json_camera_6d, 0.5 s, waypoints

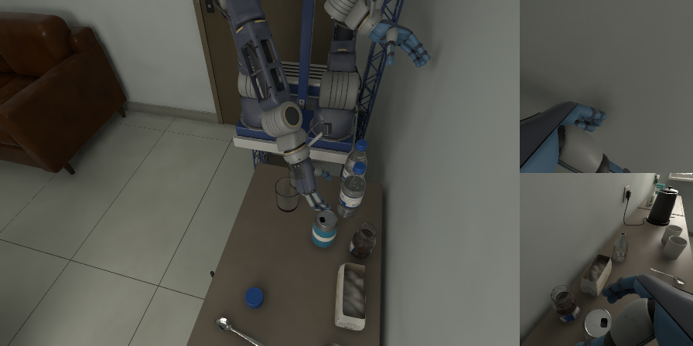R 169 48 733, 70 42 57, -21 89 -39, 66, tips 12 0 105, 20 78 105, 5 79 105, -8 34 56. L 352 -270 692, 22 95 -22, -95 16 -25, 81, tips 13 10 103, 18 -89 104, 3 -89 105, -11 -90 102. Camera 804, -6 -65 -76
{"right": {"position": [0.169, 0.048, 0.733], "rotation": [0.679, -0.153, -0.718, -0.214, 0.894, -0.393], "gripper": 0.066, "thumb": [0.012, 0.000, 0.105], "index": [0.020, 0.078, 0.105], "middle": [0.005, 0.079, 0.105], "ring": [-0.008, 0.034, 0.056]}, "left": {"position": [0.352, -0.270, 0.692], "rotation": [0.202, -0.267, -0.942, -0.954, 0.165, -0.251], "gripper": 0.081, "thumb": [0.013, 0.010, 0.103], "index": [0.018, -0.089, 0.104], "middle": [0.003, -0.089, 0.105], "ring": [-0.011, -0.090, 0.102]}}

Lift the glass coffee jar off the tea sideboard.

{"right": {"position": [0.270, 0.119, 0.722], "rotation": [0.880, -0.296, -0.372, -0.020, 0.759, -0.651], "gripper": 0.066, "thumb": [0.013, 0.000, 0.105], "index": [0.020, 0.078, 0.105], "middle": [0.005, 0.079, 0.105], "ring": [-0.009, 0.034, 0.055]}, "left": {"position": [0.352, -0.270, 0.691], "rotation": [0.203, -0.268, -0.942, -0.954, 0.164, -0.252], "gripper": 0.081, "thumb": [0.013, 0.010, 0.103], "index": [0.018, -0.089, 0.104], "middle": [0.003, -0.089, 0.105], "ring": [-0.011, -0.090, 0.102]}}
